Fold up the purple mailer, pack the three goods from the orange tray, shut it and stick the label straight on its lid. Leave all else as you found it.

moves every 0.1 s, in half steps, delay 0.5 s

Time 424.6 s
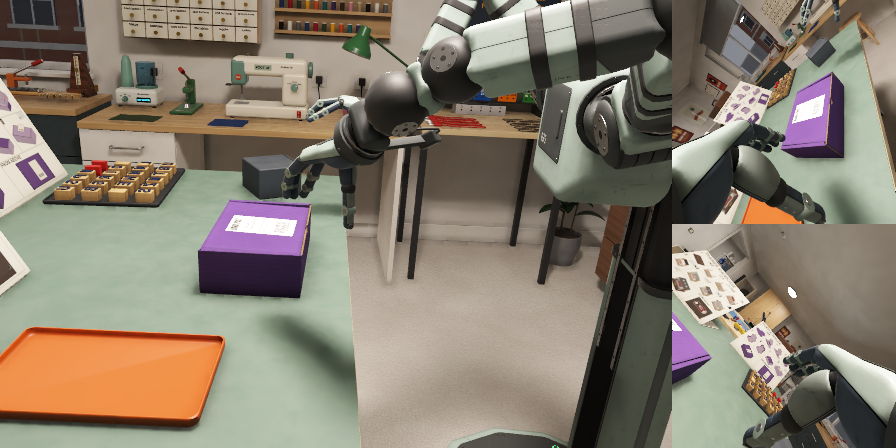C520 R498564547435576494424435493081t512490603i518588604m503589605r489590603e570478570 L499563438488598512570517430081t513511603i517414605m503410606r489410602e585498392

hold
hold
hold
hold
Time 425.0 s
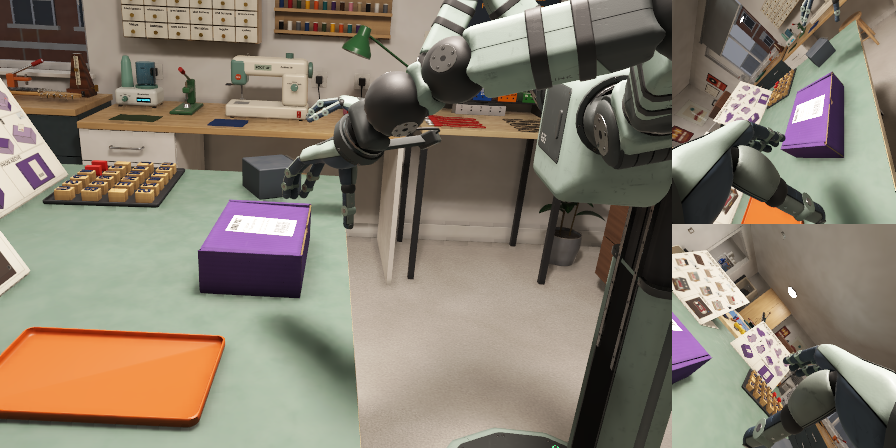C520 R498564547435576494424435493081t512490603i518588604m503589605r489590603e570478570 L499563438488598512570517430081t513511603i517414605m503410606r489410602e585498392

hold
hold
hold
hold
hold
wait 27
done
